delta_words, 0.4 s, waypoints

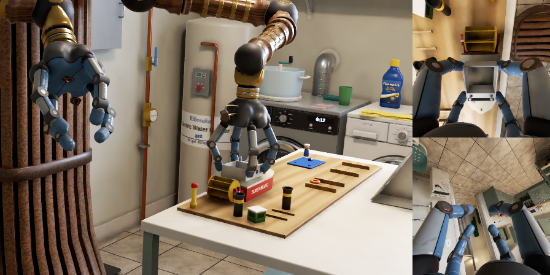R -201 219 1010, 34 67 -66, 65 -68 -35, 56, tips 0 -38 179, 38 0 179, 0 38 179, -38 0 179. L 119 413 1554, -1 100 -4, -98 -2 -21, 100, tips 0 60 178, 60 -3 178, 3 -59 178, -59 2 178. Base. Camera 498, 1 22 98, 100 -6 0

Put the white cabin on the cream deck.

R right 0 close 1t500500500i500500500m500500500r500500500 L right 1 down 3 near 1 tipaway 0 close 15t500490498i484513496m488513497r513487497 B500500500
